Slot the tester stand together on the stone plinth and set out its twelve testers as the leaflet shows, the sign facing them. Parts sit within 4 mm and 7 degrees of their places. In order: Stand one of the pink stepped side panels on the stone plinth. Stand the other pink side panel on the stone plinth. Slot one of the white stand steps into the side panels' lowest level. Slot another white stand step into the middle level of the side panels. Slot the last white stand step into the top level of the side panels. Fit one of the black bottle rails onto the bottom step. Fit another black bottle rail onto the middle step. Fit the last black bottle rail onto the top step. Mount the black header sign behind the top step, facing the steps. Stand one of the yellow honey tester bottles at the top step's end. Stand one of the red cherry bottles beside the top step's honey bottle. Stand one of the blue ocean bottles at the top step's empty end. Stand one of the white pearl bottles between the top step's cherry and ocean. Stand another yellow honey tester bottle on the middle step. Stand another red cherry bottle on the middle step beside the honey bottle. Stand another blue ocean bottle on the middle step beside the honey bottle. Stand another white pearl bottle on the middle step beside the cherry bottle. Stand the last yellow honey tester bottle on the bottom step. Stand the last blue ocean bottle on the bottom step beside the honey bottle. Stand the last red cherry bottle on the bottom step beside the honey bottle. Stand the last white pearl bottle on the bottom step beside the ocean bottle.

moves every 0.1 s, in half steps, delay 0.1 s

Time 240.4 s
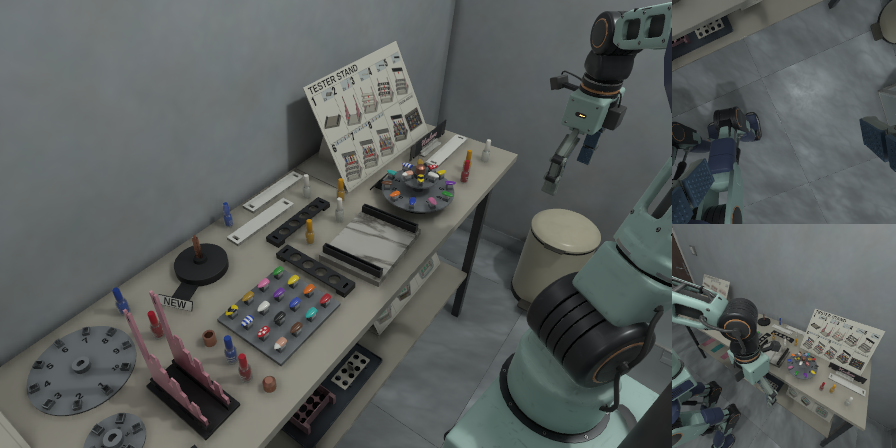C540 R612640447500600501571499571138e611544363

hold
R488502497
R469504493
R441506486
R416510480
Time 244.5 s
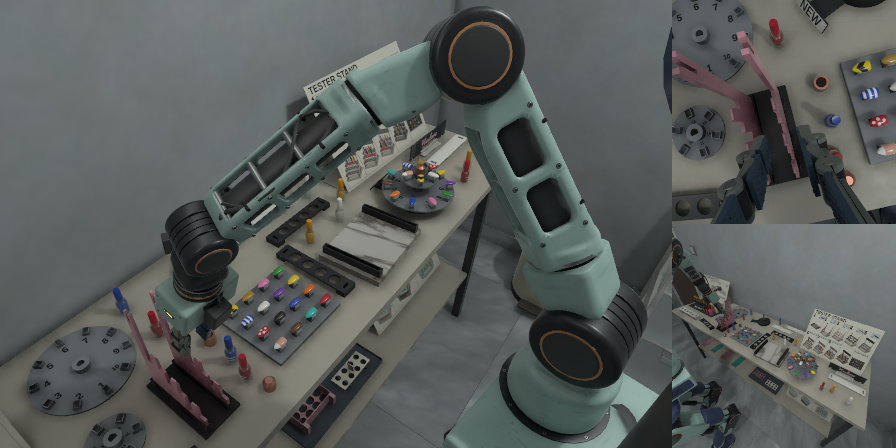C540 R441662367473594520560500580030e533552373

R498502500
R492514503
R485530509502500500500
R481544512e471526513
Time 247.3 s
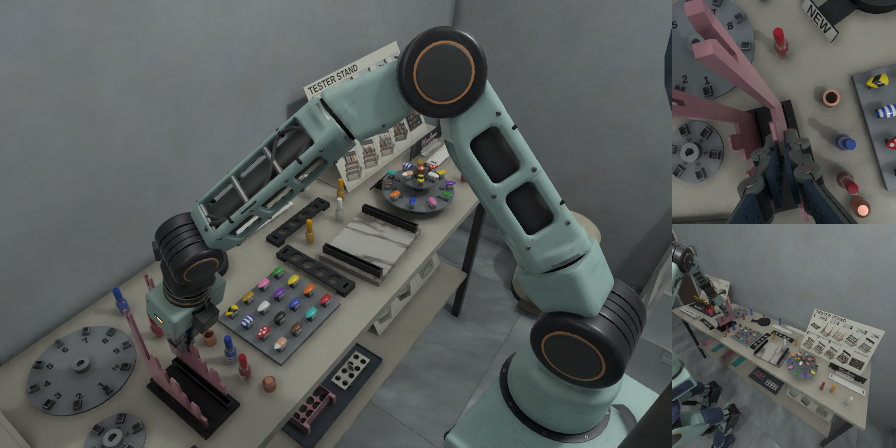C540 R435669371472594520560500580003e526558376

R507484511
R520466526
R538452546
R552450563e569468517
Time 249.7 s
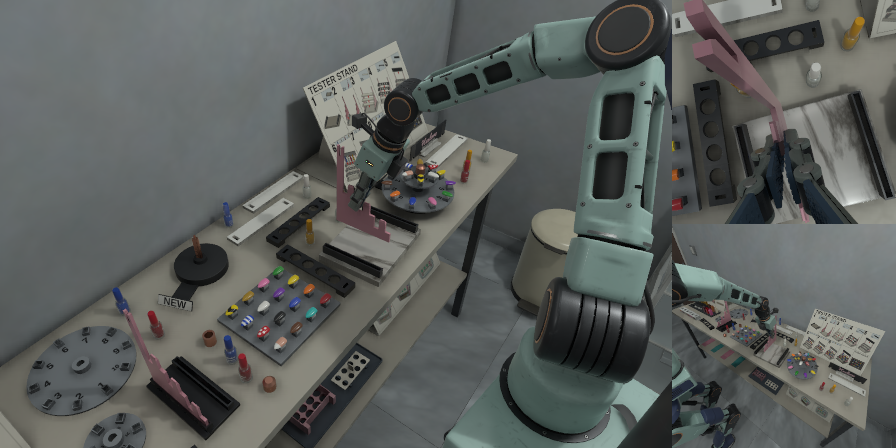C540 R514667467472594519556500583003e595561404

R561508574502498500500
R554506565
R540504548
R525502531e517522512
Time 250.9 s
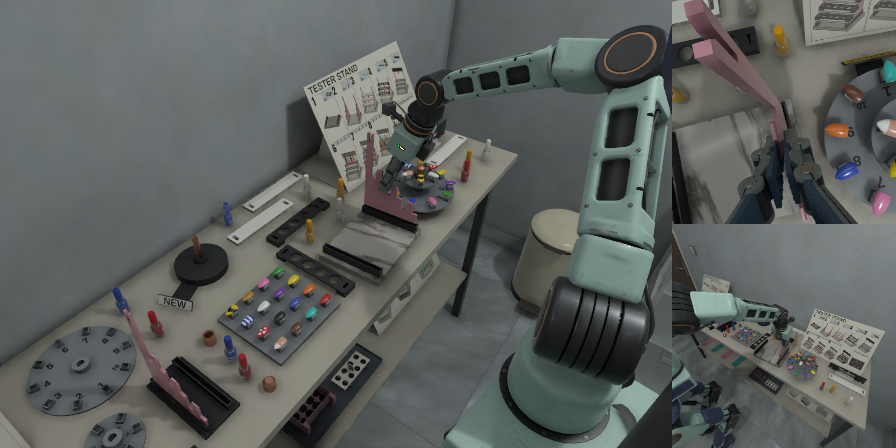C540 R528671483471594519554500584003e602571410

R500520500
R500524498
R500526500
R500518500498500502500
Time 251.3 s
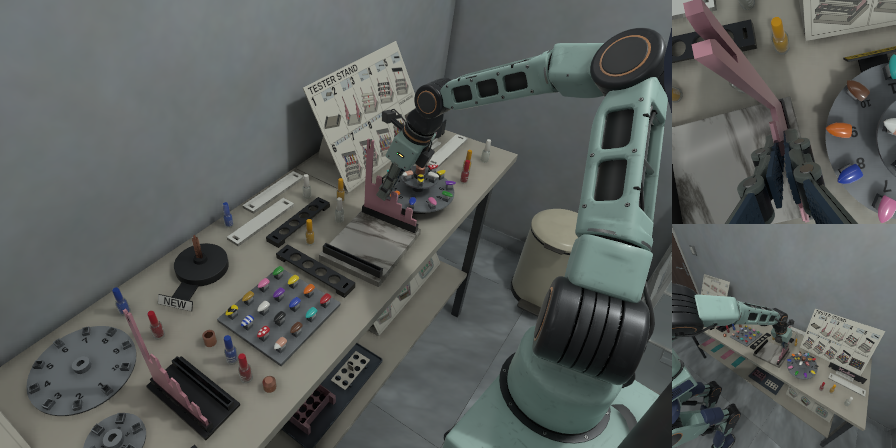C540 R528676483471594519554499584003e602573412

R500508500
hold
hold
R498504500500500500514
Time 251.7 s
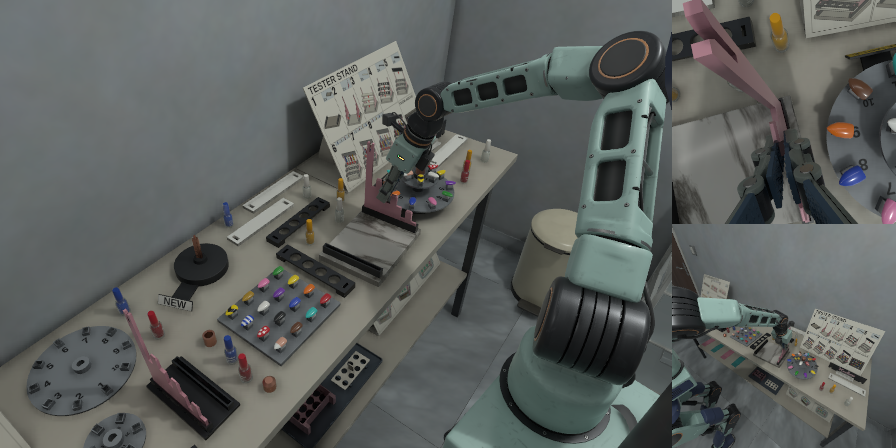C540 R528677483471594519554500584003e602573412

hold
hold
hold
R504488498
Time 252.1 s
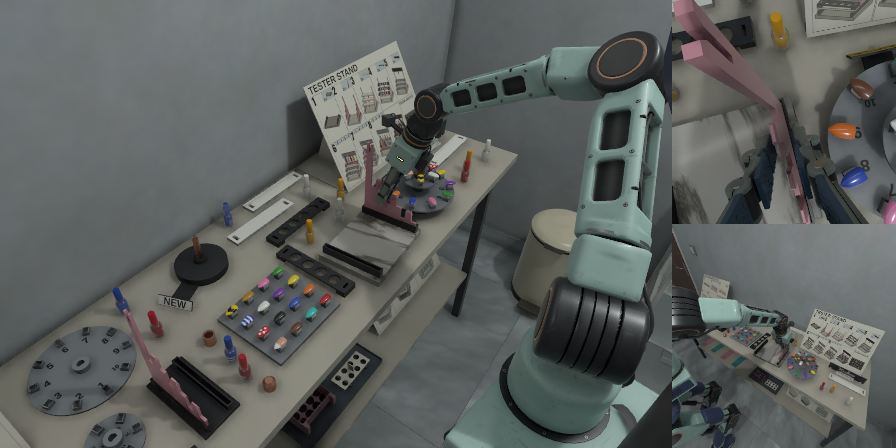C540 R527677483471594519554500584020e602574412

R509472495
R515450489
R521434488
R514436479
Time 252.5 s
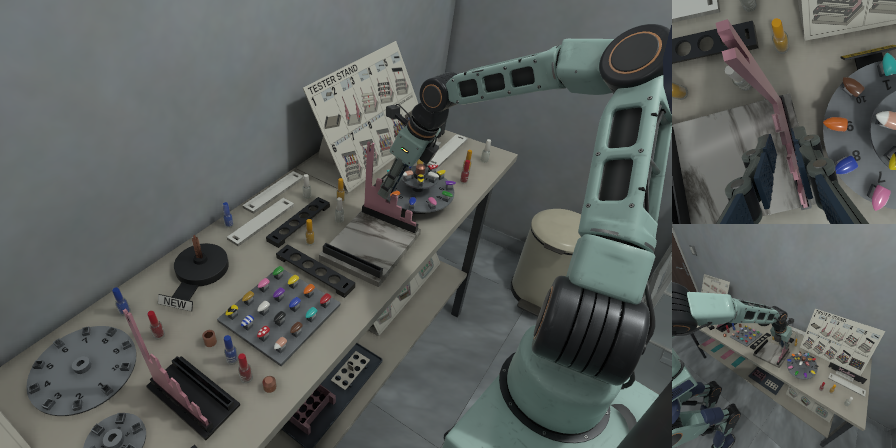C540 R530669481471594519554500584020e604570409

R499448468e509470467
R475468451e495468471
R450486433e476464474
R433498419e462462474
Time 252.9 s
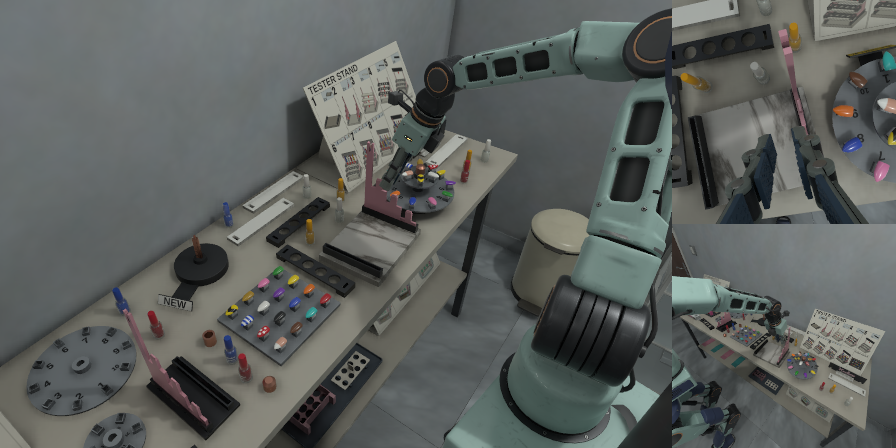C540 R526660470471594519554500584020e603560400

R432502417500502500500e456462474
R431502419e454464476
R431502419498502500500e452468475
R433502419e450472475
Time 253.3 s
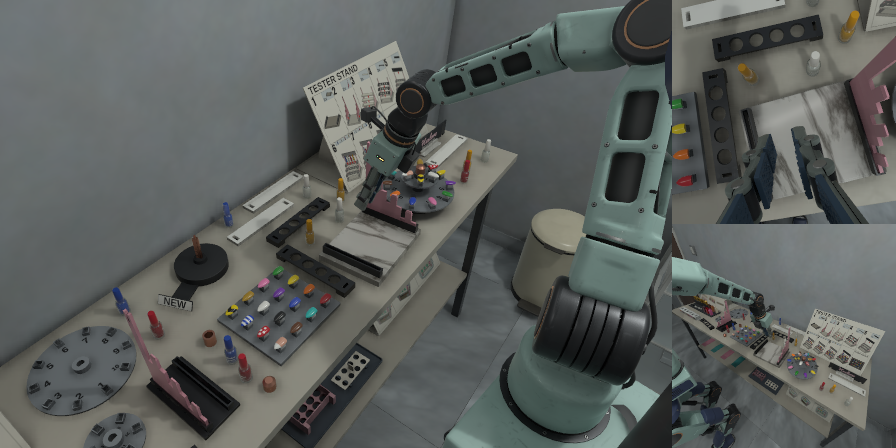C540 R511660452471594519556500583020e593552394

R433500419e450474475
R432500417500500500510e448476475
R430502417500502500500e444478475
R431502419e444482475
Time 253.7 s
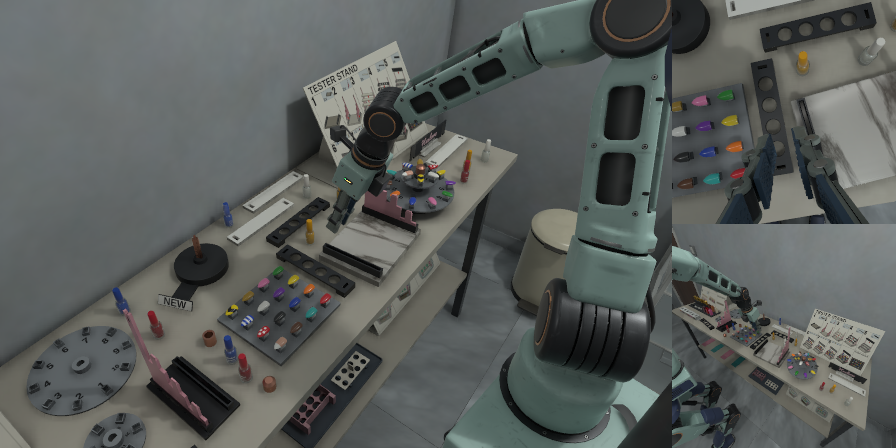C540 R496660434472594520556500583028e581546388

R433502421e446486477
R434502417e448490479
R431502419500502500500e446494479
R431502419e445498483
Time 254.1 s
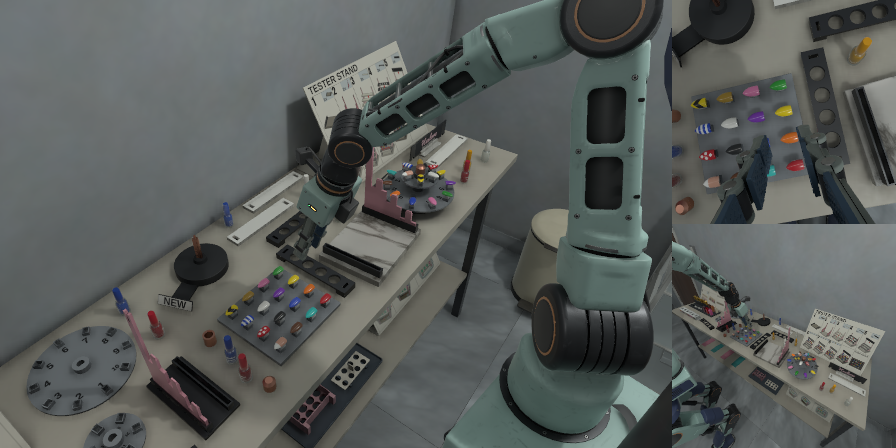C540 R481661416472594520557500582030e569544382

R431502419
R431500419
R431502419500502500500
R433502419
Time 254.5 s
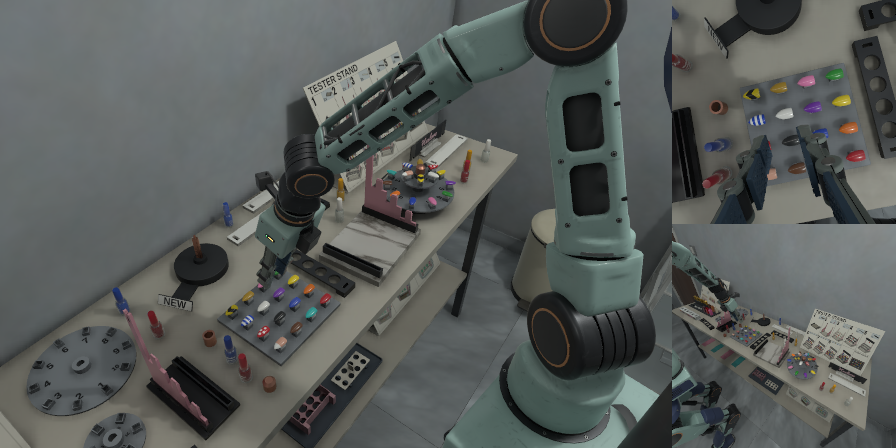C540 R466661398473594520558499581030e556544379

R431502419e444514495
R432502417e440518498
R432502417500502500500e438520492
R430502417
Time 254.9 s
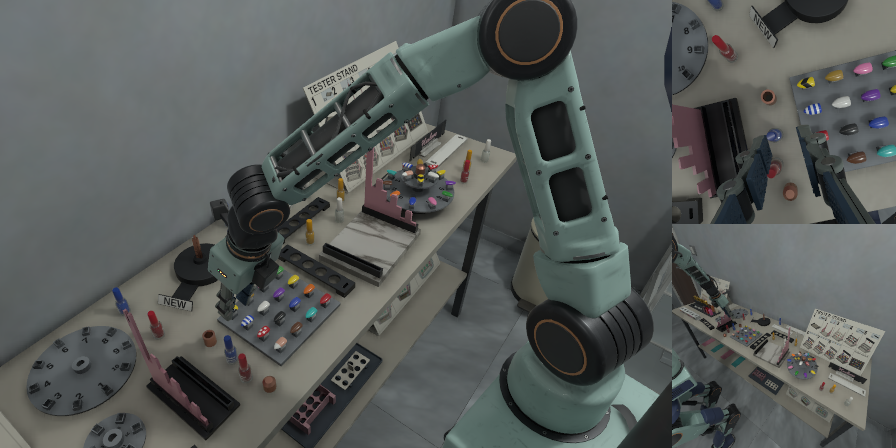C540 R451662380473594521559499581030e543548377

R431502419
R437502424
R442502430500502502500
R453500445
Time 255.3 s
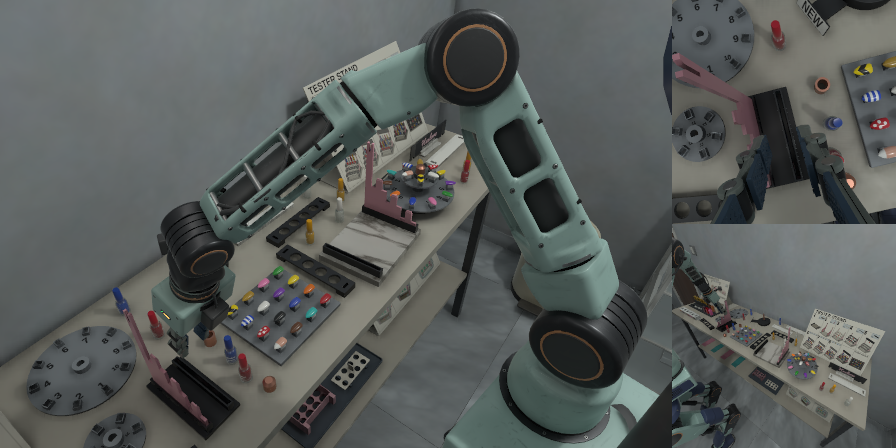C540 R437662363473594521560499580030e529554372

R468500461e471518493
R484500480
R493500493
hold
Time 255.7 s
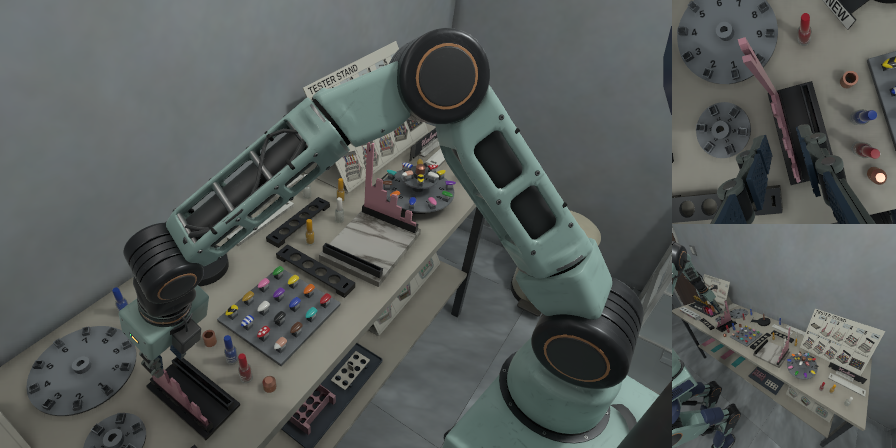C540 R432662358473594521560499580030e524557371

hold
hold
R496514502
R489530505498500500500
R485544509
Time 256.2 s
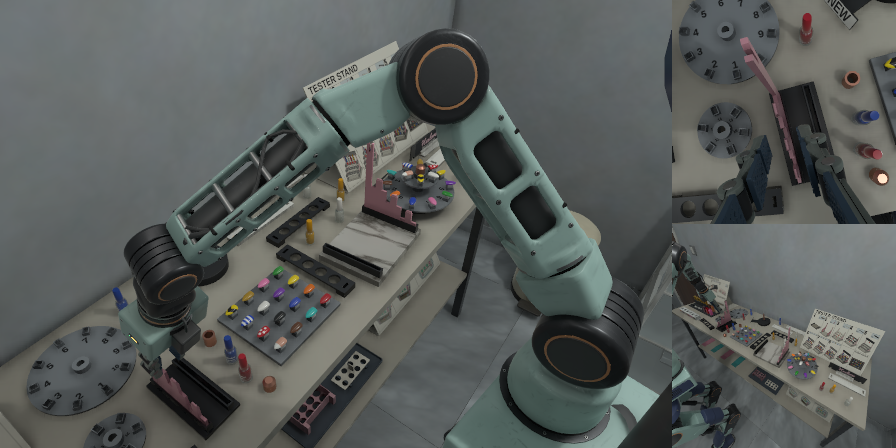C540 R432664358473594521560500580030e523558372

R485552513
R483552510
R485546511
R491534507500498502500
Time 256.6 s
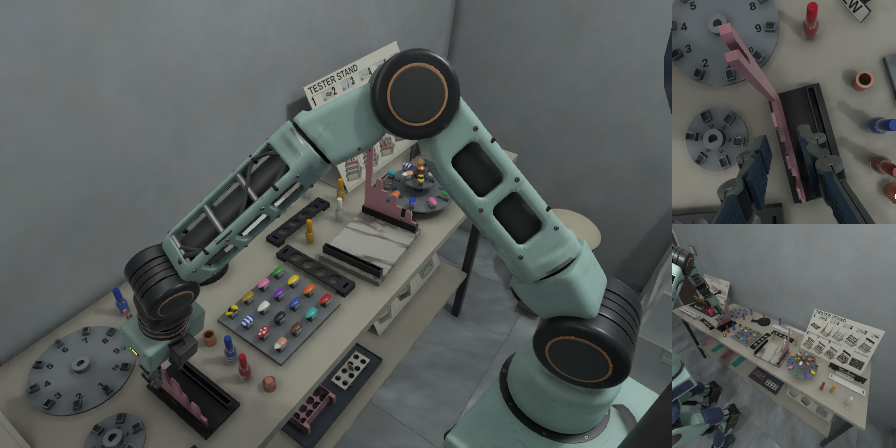C540 R429674360473594520560500580030e518563373

R495522506
R498510502
hold
hold
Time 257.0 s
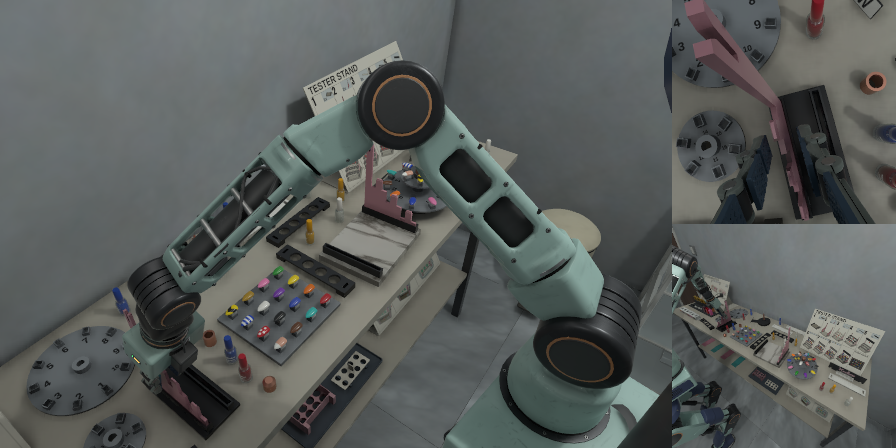C540 R427679361472594520560501580030e515565373

R500498500500500500470
hold
hold
hold
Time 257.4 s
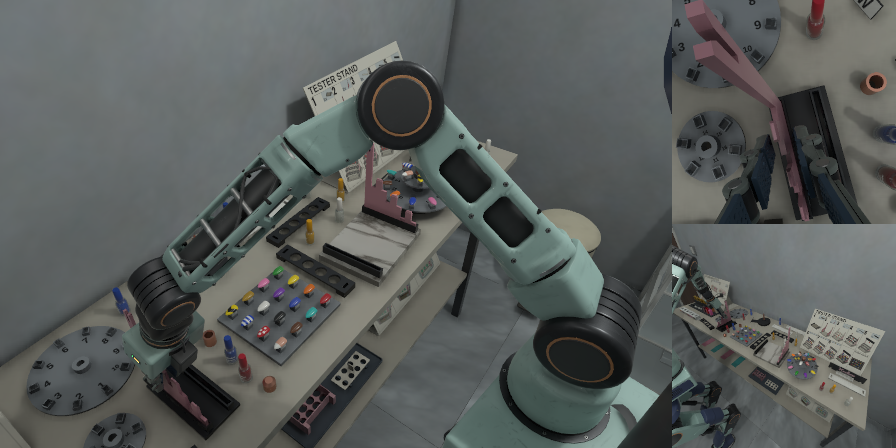C540 R427679361472594520560501580011e515565373

hold
hold
R500498500
R500488500
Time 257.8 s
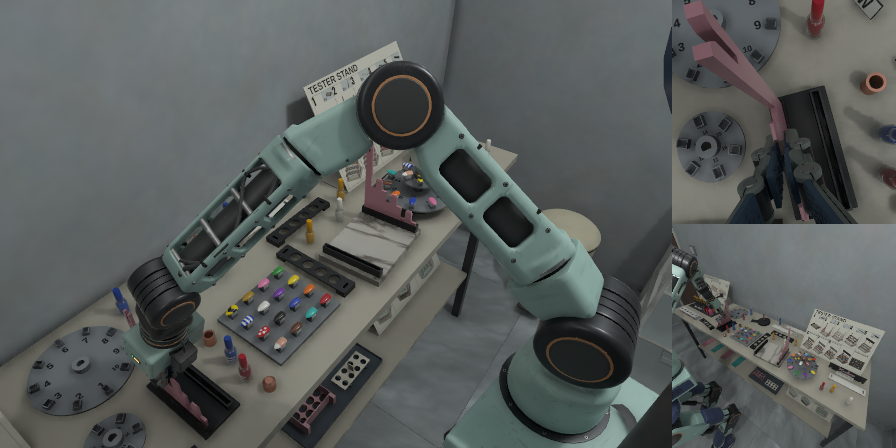C540 R427679361472594520560501580003e515565373

R500476500
R500466500
R500462500e514488505
R500464500
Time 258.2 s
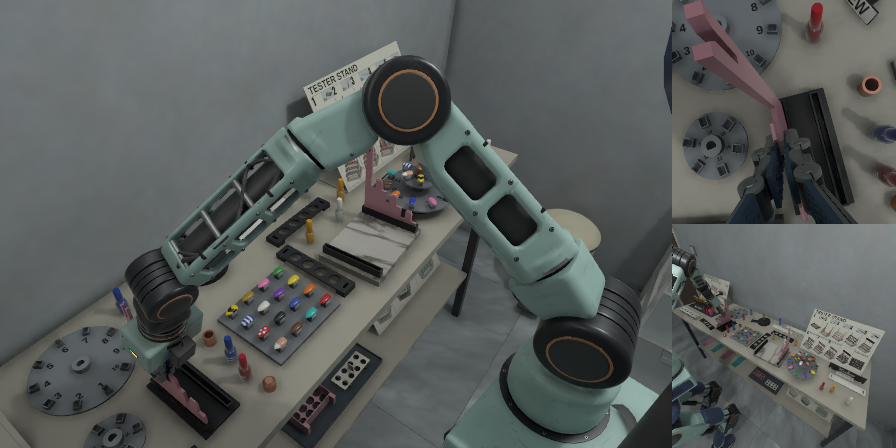C540 R427675361472594520560501580003e517563373

R500474500
R500488500
hold
hold
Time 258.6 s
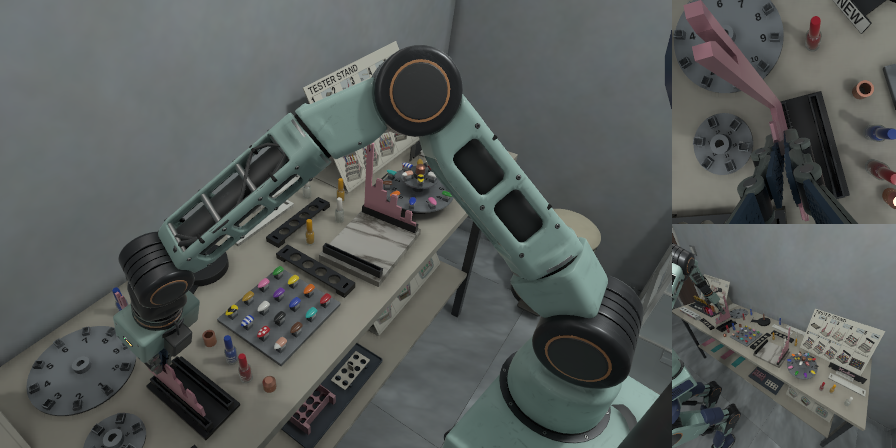C540 R427669361472594520560501580003e519562373

hold
R511492511
R526482527
R544470546
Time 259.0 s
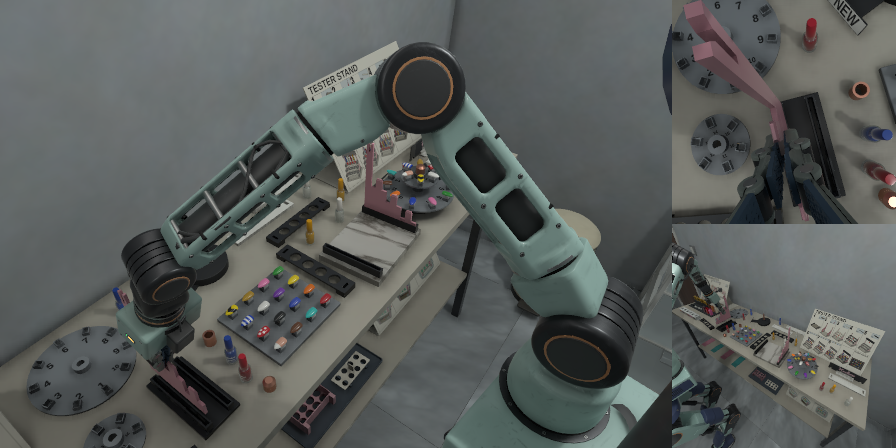C540 R430667364472594520559501580003e522559374

R557464560
R564464566500498500500e574464523
R568472571500498498500
R569480575
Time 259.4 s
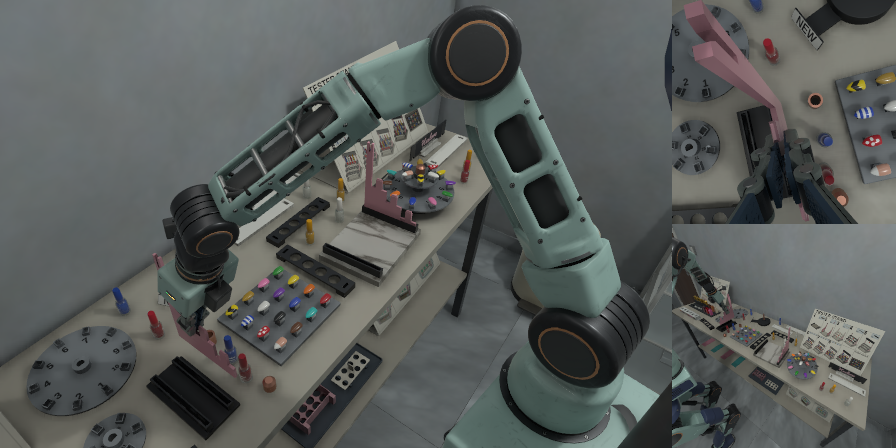C540 R443660378471594520559501581003e538551378

R569486575
R569496575500498498500
R569504577
R569510577e557492517
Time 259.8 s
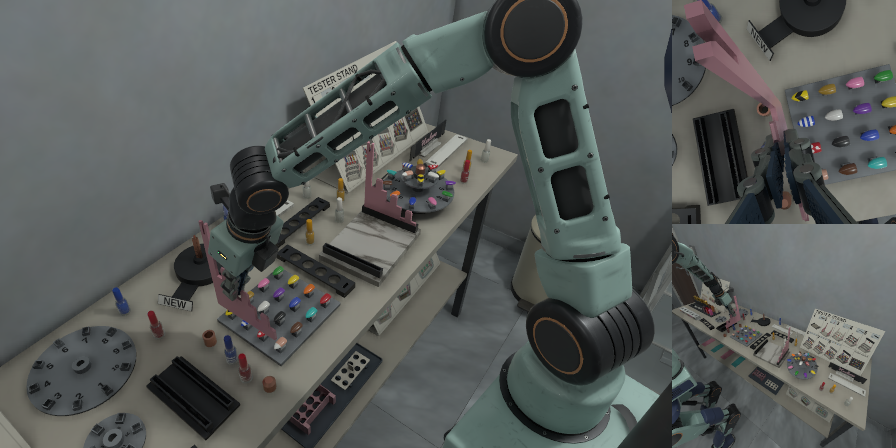C540 R458659395472594519558500582003e552546380

R567512575500500500500e552496521
R569516575
R567514575
R567514575500498498500
